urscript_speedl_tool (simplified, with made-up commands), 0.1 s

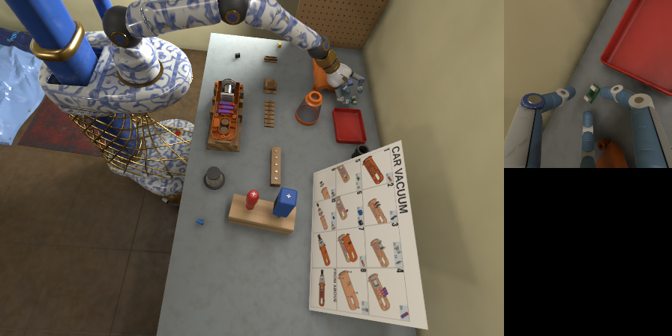R 461 762 715, 73 66 -17, -66 75 4, 43, tips 0 -30 147, 25 15 146, -26 15 147. Base. Camera 1582, 8 90 44, 100 -8 0

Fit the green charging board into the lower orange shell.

speedl(in_tool([-0.015, -0.025, 0.073, 0.00, 0.00, 0.00]), a=5)
rq_move(177)
set_thumb([0.000, 0.000, 0.000])
set_index([0.000, 0.000, 0.000])
set_middle([0.000, 0.000, 0.000])
set_base([0.000, 0.000, 0.00])
